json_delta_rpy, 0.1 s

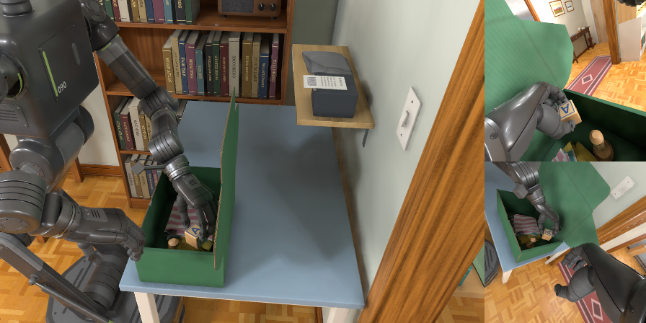R 315 -379 1035, 0 0 -100, 77 64 0, 44, tips 15 17 124, 21 76 125, 4 76 125, -13 77 121, -28 79 110. L 415 -186 895, 12 -37 -92, -83 48 -29, 37, tips 15 -23 124, 20 -75 125, 4 -74 125, -12 -70 122, -28 -71 110. Base. Camera 616 -801 1623, -11 78 -62, 99 15 1

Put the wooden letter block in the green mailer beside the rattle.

{"left": {"position": {"x": 0.8, "y": -0.6, "z": -8.0}, "grip": 0.23}}
